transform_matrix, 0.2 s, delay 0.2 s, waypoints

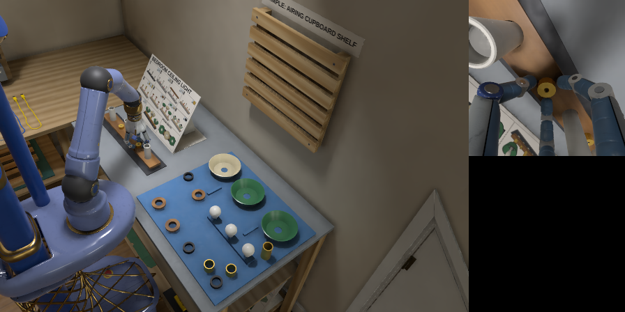R 380 298 50, 0 0 -100, -54 84 0, 33, tips 0 -25 147, 21 12 146, -21 12 147. Base. Camera -52 -881 1200, 46 54 -70, 81 -58 8
matrix: -0.844 -0.536 0.002 0.380 -0.536 0.844 -0.001 0.298 -0.001 -0.002 -1.000 0.050; gripper: 0.033; thumb: 0.000 -0.025 0.147; index: 0.021 0.012 0.146; middle: -0.021 0.012 0.147
base: 0.000 0.000 0.000

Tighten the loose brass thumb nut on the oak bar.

matrix: -0.455 -0.891 0.002 0.381 -0.891 0.455 0.000 0.298 -0.001 -0.002 -1.000 0.050; thumb: 0.000 -0.024 0.147; index: 0.020 0.012 0.146
